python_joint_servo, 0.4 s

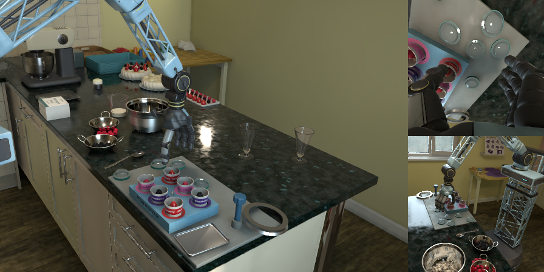R joints 9 53 -1 93 2 33 -24, 770 -124 128, 1 0 -100, 97 23 1, 123, tips 0 -76 177, 30 70 178, 0 70 178, -30 70 178. Torso joints 763. Camera -228 -998 782, 73 55 -41, 61 -79 5
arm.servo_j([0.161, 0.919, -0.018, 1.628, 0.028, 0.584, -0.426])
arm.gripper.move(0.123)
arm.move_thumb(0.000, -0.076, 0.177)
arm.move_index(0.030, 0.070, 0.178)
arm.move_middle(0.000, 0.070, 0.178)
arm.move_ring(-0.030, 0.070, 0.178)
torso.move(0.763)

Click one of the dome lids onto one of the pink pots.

arm.servo_j([0.041, 1.068, -0.094, 1.403, 0.123, 0.678, -0.133])
arm.gripper.move(0.095)
arm.move_thumb(0.000, -0.064, 0.175)
arm.move_index(0.030, 0.051, 0.178)
arm.move_middle(0.000, 0.052, 0.178)
arm.move_ring(-0.030, 0.052, 0.178)
